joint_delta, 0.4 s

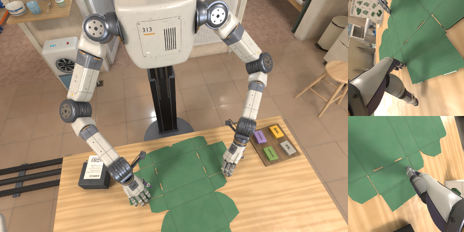R joints 36 33 -51 80 47 -77 -2, 510 -231 846, -41 -30 -86, 71 49 -50, 27, tips 55 104 74, 26 141 100, 4 152 105, -18 145 98, -40 121 88. L joints 17 45 -45 92 47 -41 -43, 510 257 822, 29 27 -92, -41 90 14, 96, tips 15 12 123, 21 -104 125, 4 -106 125, -13 -107 122, -28 -104 102. Torso joints 846. Base. Camera 804 -64 1762, -56 8 -82, 19 98 -4

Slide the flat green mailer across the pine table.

R451553480616508495475502t500500500i500501498m503503493r500500500l499502497 L407539542579407501616500i502498499 B500500500
